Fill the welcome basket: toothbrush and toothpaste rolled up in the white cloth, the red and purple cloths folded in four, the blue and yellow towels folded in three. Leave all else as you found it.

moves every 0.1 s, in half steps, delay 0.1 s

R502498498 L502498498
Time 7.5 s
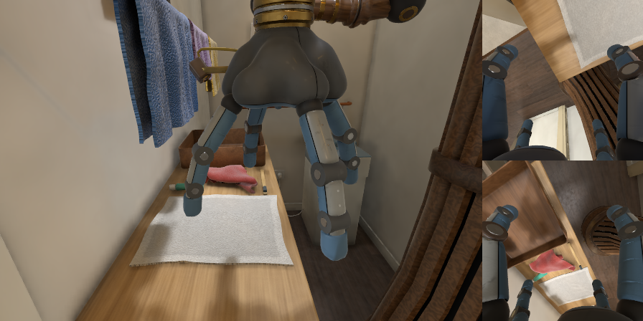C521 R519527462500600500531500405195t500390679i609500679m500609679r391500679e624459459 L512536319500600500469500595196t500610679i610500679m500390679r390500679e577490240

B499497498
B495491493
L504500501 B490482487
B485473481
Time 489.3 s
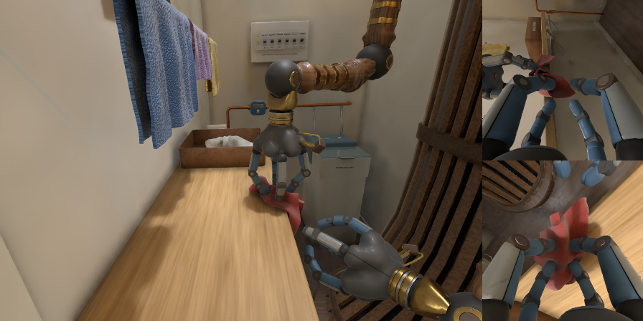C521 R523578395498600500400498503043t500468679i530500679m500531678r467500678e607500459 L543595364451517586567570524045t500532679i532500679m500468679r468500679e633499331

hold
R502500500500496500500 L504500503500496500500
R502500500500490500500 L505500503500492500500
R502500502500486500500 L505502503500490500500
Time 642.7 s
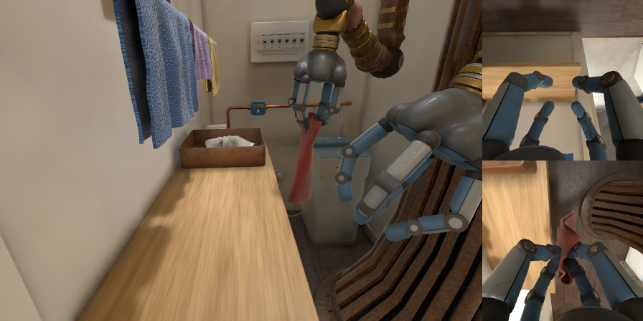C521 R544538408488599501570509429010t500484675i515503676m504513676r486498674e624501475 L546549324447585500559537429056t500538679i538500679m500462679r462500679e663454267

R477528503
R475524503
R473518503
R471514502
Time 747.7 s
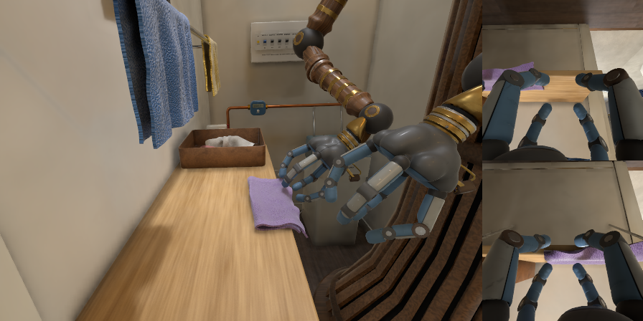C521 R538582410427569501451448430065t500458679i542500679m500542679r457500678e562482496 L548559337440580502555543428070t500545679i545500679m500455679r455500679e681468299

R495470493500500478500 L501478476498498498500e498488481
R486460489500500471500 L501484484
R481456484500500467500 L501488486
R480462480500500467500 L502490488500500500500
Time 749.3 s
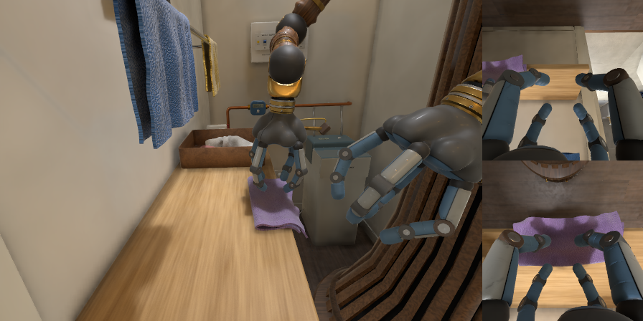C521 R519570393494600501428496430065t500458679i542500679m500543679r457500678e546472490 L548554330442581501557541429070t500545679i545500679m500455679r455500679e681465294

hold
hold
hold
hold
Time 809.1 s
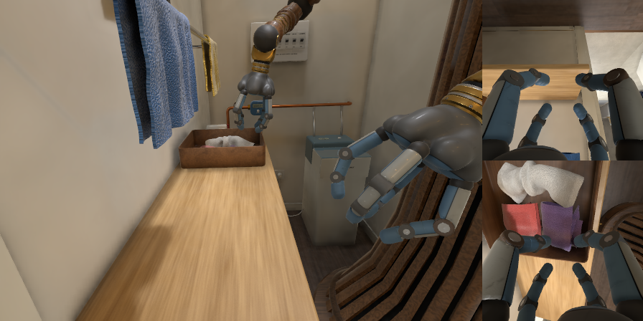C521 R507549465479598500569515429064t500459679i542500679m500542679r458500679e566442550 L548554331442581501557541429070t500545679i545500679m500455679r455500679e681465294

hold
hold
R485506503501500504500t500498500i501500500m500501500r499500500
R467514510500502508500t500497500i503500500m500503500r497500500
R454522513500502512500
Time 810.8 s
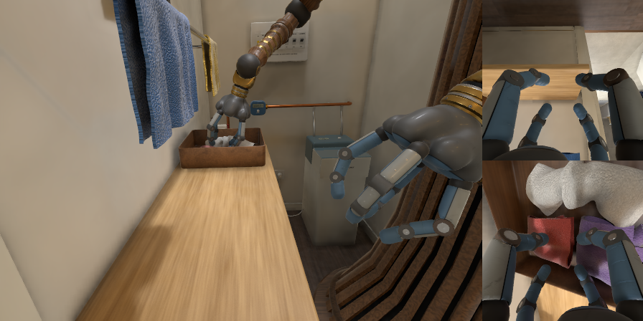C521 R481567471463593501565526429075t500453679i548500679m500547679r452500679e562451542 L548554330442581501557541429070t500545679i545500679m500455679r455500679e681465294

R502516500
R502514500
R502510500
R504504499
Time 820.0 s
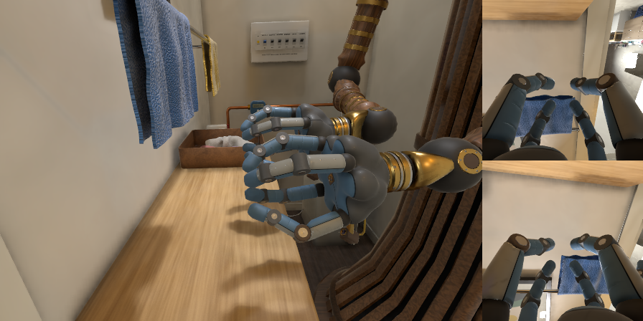C521 R504538376400503494502435424046t500467680i533500679m500533679r467500679e596516480 L504540327400502494506570429046t500532679i533500679m500467679r467500679e671504350

R480490469491504533500 L471484500500504531500t500499500i499500500m500501500r501500500
R480490476494502531500t500502500i498500500m500498500 L474484499500504529500t500499500i499500500r501500500e450524506
R483488484496502528500m500499500r501500500 L480482500499504526500t500497499i495500498m500505499r505500498e455522491
R484486489497502526500 L482482500499504526500t500499500i499500500m500501500r501500500e456520493
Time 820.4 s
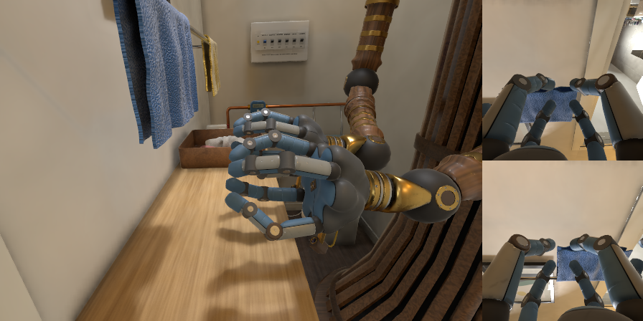C521 R498534371403477498517433428043t500469679i531500679m500531679r468500679e606518464 L498535327403477497486569429040t500530678i530500678m500470678r470500678e660509353

R487488493497500524500e572500419 L483484503499502524500t500501501e454518497
R487492493498500520500e555492419 L483486503500502520500t500501501r498500501e456516497
R484490497498502520500 L484486501500502520500t500501500m500499501
R481486494498502522500m500499500r501500500 L484486501498502520500t500499499
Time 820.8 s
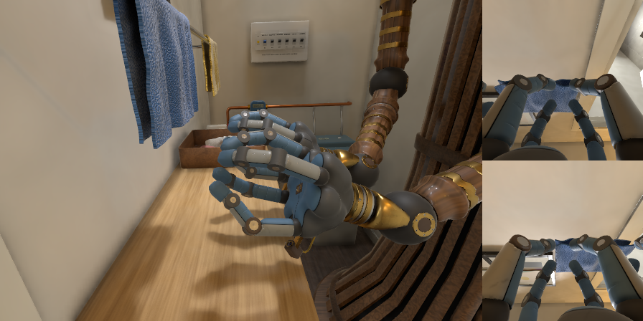C521 R495532369407463499526435428043t500469679i531500679m500531679r469500679e619517446 L494532327407463498475566430042t500531679i530500679m500469678r469500679e651513353

R481484492498500522500 L483484503498502520500m500501500r501500500
R481482492500500522500e488480426 L481482502500502522500t500499500m500501500r501500500
R483484494500502520500e479480432 L483484503500504522500
R485486495499502516500e469484453 L487486502498502518500
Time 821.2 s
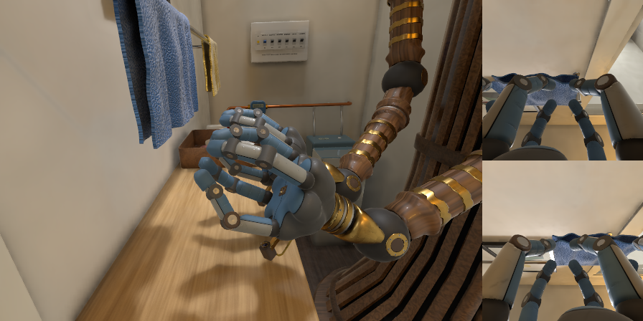C521 R491528367414449501535440429042t500469679i531500679m500531679r469500679e616513429 L490528327414448500463561430041t500530679i531500679m500470679r470500679e640516351

R490488500498500512500 L491488502498502512500
R498492502
L504498503500500502500
hold
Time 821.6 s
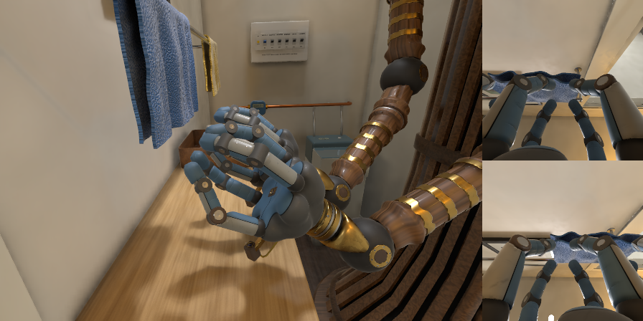C521 R489527367417444501538441429042t500469680i531500679m500530679r469500679e613511426 L489527327417444501459558430041t500530679i531500679m500470679r470500679e636517350

hold
hold
L500498502
R501500504
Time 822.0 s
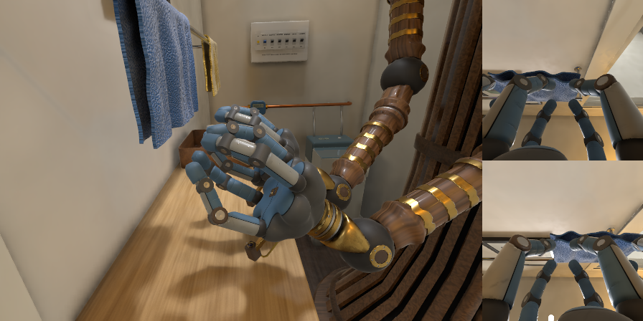C521 R489527367417445501538441429042t500469680i531500679m500530679r469500679e613511426 L489527327417444501459558430041t500530679i531500679m500470679r470500679e636517350

hold
R503498505
hold
hold
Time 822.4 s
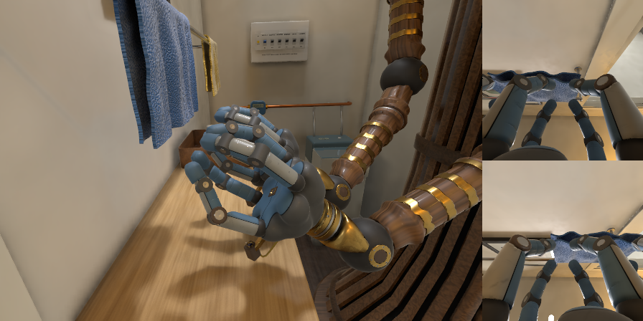C521 R489527367417444501538441429042t500469680i531500679m500530679r469500679e613511427 L489527327417444501459558430041t500530679i531500679m500470679r470500679e636517350

R510494510
R519488518500500498500m500501500r499500500e515516546
R525482526501500494500e514524574
R531478531499500494500t500499500i501500500m500502500r498500500e506524591
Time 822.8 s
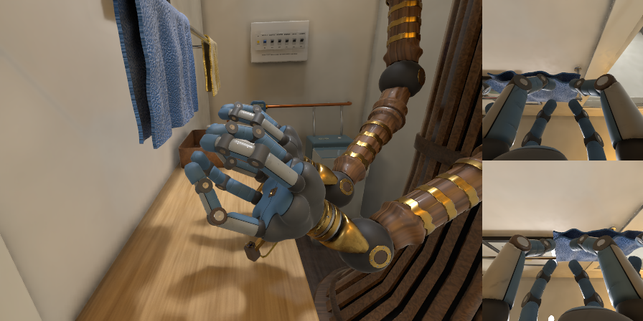C521 R492525370415447501537440429042t500469680i531500679m500531679r469500679e616515436 L489527327417444501459558430041t500530679i531500679m500470679r470500679e636517350

R534476531499500494500m500501500e492522600
R534476531499500494500t500498500i502500500m500501500
R533476529499500494500m500501500
R529478528501500494500r499500500
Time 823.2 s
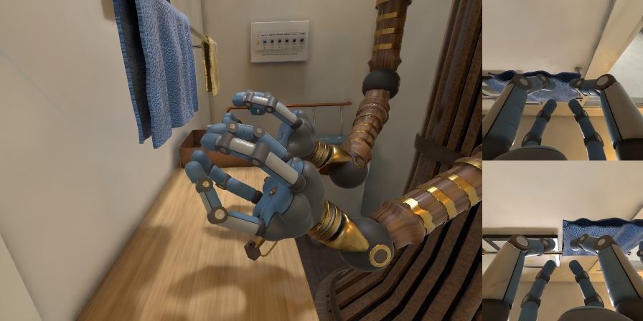C521 R500520377412452500533438429046t500467680i533500679m500532679r468500679e611518460 L489527327417444501459558430041t500530679i531500679m500470679r470500679e636517350

R526482524501502496500t500499500i501500500m500502500
R519486518498502498500m500501500
R512492513
hold
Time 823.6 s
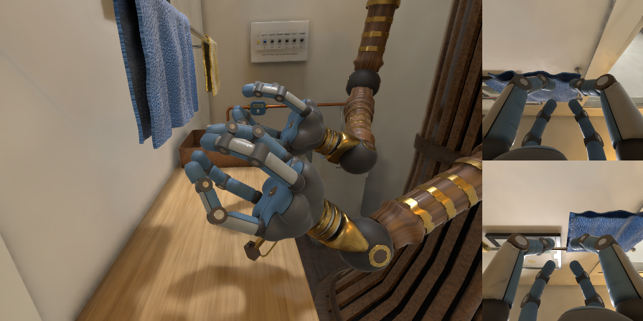C521 R503518380411455500532437429048t500466680i533500679m500534679r467500679e606518470 L489527327417444501459558430041t500530679i531500679m500470679r470500679e636517350

hold
hold
hold
hold
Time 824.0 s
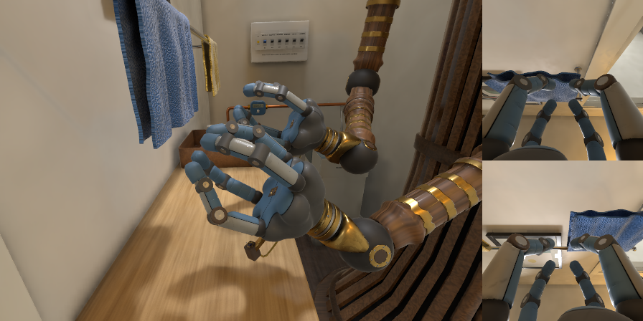C521 R503518380411454501532437429048t500466680i533500679m500534679r467500679e606518470 L489527327417444501459558430041t500530679i531500679m500470679r470500679e636517350

R500498502
hold
R500498500
R500498500
R498498500502500502500e495498497
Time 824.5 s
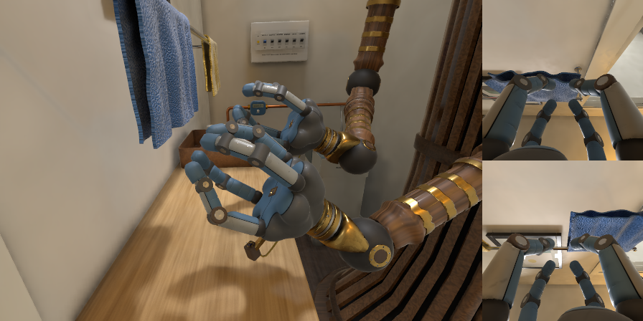C521 R503518380411454501532437429048t500466680i533500679m500534679r467500679e606518469 L489527327417444501459558430041t500530679i531500679m500470679r470500679e636517350

R498496500e493498496
R498496500500500502500e495500495
R496498499e495500493
R496498497500500502500e495500493
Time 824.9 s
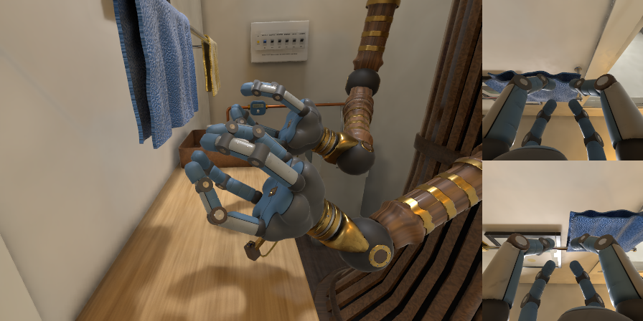C521 R501517379412453501533438429048t500466680i533500679m500534679r467500679e605518468 L489527327417444501459558430041t500530679i531500679m500470679r470500679e636517350

R496496499e495500493
R496496499500500502500e495500495
R496496497e495500493
R496498497500500502500e495500493
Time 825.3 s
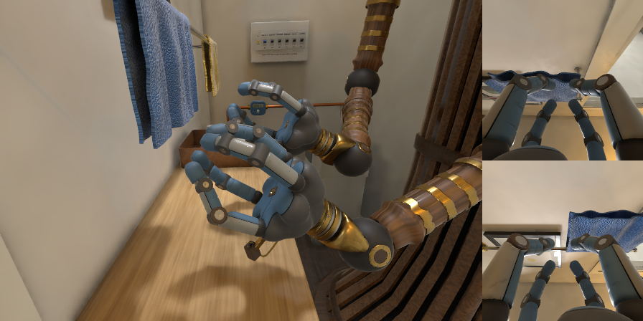C521 R500517378413452501533438429048t500466680i533500679m500534679r467500679e604518467 L489527327417444501459558430041t500530679i531500679m500470679r470500679e636517350

R495498497e494498491
R495496495500500502500e494498491
R497496495e496500491
R496498497500500502500e496500491
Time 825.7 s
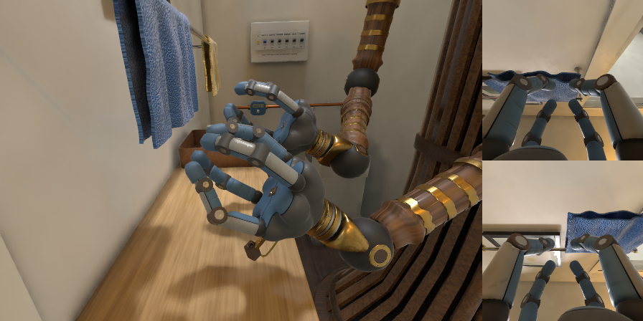C521 R498516377413450501534439429048t500466680i533500679m500534679r467500679e603518465 L489527327417444501459558430041t500530679i531500679m500470679r470500679e636517350

R496498497e496498491
R497500495500500502500e496498491
R497500495e496500491
R499500496e498500491
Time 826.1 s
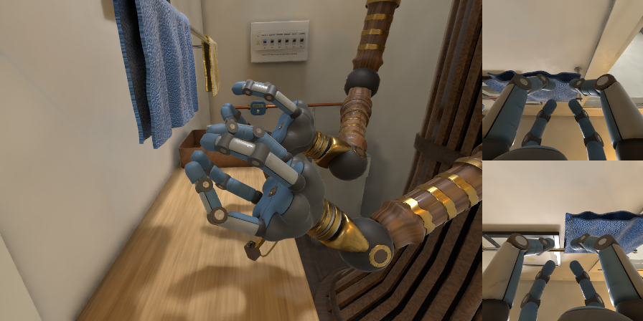C521 R497516376414449502535439429048t500466680i533500679m500534679r467500679e602518462 L489527327417444501459558430041t500530679i531500679m500470679r470500679e636517350

R498500498500500502500e500498492
R499500496e498498489
R499502496e498500489
R499502496e500500492
